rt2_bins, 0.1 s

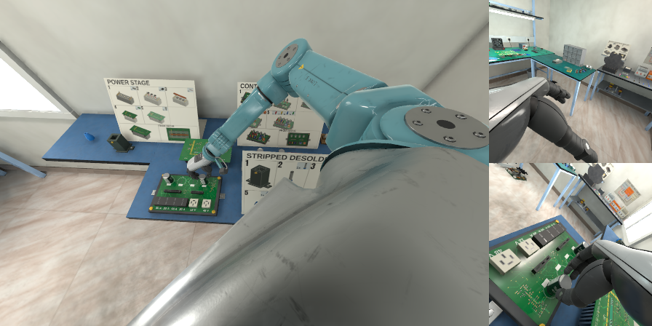R 450 -151 860, 0 0 -100, 65 76 0, 29, tips 15 25 124, 21 69 125, 4 69 126. L 421 297 1185, 76 11 -64, 15 -99 0, 96, tips 15 12 123, 21 -106 124, 4 -106 125. Base. Head -44 56. Camera 90 -49 1448, 40 -38 -83, -69 -72 0

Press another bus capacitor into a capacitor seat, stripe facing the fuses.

0 128 128 129 128 128 128 195 128 132 128 128 124 128 128 124 127 128 128 128 128 128 128 0 128 128 128 128 128 128 128 128 128 128 128 128 128 128
